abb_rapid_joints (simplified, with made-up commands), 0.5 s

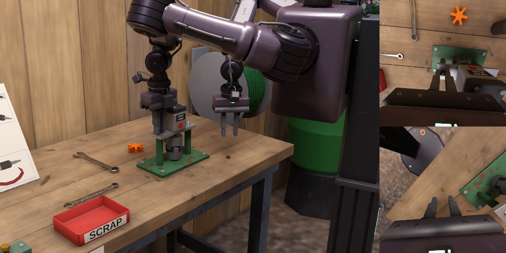R joints 115 23 -122 132 -59 3 -110, 307 -80 93, 0 0 -100, 83 56 0, 28. L joints 110 26 -115 102 -71 14 -31, 467 97 131, 0 0 -100, -26 -96 0, 12. Torso joints 754. Base. Camera -168 1164 578, 42 -84 -33, -89 -45 1
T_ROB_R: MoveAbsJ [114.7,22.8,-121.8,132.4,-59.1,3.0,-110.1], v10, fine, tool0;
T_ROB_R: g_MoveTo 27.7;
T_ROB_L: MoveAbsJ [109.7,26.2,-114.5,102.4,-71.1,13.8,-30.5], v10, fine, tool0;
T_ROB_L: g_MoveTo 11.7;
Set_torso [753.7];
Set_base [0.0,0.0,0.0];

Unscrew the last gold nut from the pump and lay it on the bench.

T_ROB_R: MoveAbsJ [114.7,22.7,-121.8,132.3,-59.1,3.0,-110.1], v10, fine, tool0;
T_ROB_L: MoveAbsJ [109.2,26.5,-113.9,102.1,-71.7,13.5,36.3], v10, fine, tool0;
T_ROB_L: g_MoveTo 0.0;
Set_base [0.0,0.1,0.0];
